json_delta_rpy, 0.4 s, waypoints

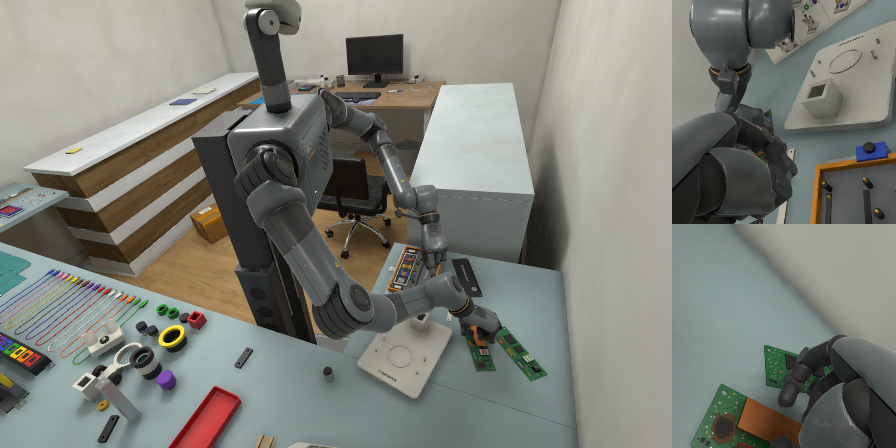R 551 -134 12, -1 0 -100, 100 0 -1, 13, tips 17 26 108, 26 67 109, 6 44 75, -13 40 66. L 421 56 92, 4 -10 -99, -32 94 -10, 0, tips 35 -77 94, 29 -106 123, 6 -40 64, -13 -37 59. Base. Camera 386 -788 877, -24 78 -58, 97 20 -12

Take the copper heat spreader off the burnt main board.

{"right": {"position": {"x": 1.0, "y": -0.9, "z": -8.8}, "rotation": {"roll": -0.1, "pitch": -0.4, "yaw": 0.6}, "grip": 0.12, "thumb": {"thumb_x": 0.1, "thumb_y": 0.0, "thumb_z": 0.0}, "index": {"index_x": -0.5, "index_y": 0.1, "index_z": -0.1}, "middle": {"middle_x": 0.0, "middle_y": -0.1, "middle_z": 0.0}, "ring": {"ring_x": -0.2, "ring_y": 0.1, "ring_z": -0.5}}, "left": {"position": {"x": 0.7, "y": -0.2, "z": 0.2}, "thumb": {"thumb_x": 0.1, "thumb_y": 0.1, "thumb_z": -0.3}, "index": {"index_x": 0.7, "index_y": -4.0, "index_z": -2.2}, "middle": {"middle_x": 0.0, "middle_y": 0.0, "middle_z": -0.1}, "ring": {"ring_x": 0.2, "ring_y": 0.0, "ring_z": 0.4}}}
